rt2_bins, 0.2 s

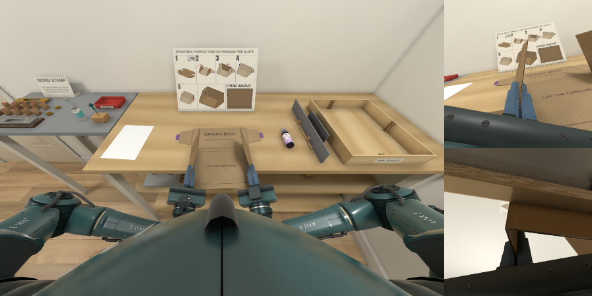R 398 -101 830, 99 9 14, -3 92 -39, 2. L 397 110 824, 99 -2 12, 3 -92 -39, 2. Base. Head 0 49. Camera 107 0 1267, 66 0 -75, 0 -100 0

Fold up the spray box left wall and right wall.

0 128 135 124 85 126 127 255 129 121 124 172 129 129 255 128 128 128 128 128
